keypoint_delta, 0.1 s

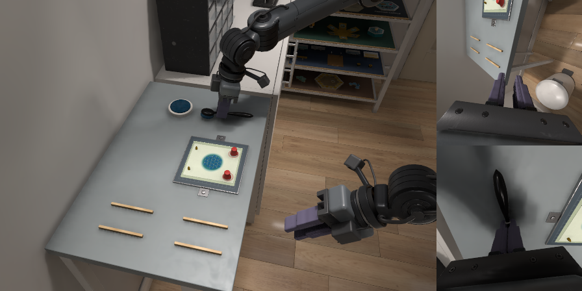R 8 620 723, -18 98 -1, 4 0 -100, 5. L 143 551 315, -71 69 13, 68 72 -13, 20. Base. Camera 641, 0 72 69, 100 0 0

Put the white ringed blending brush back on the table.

R501502500499499495498499506 L500500500500500500500500499
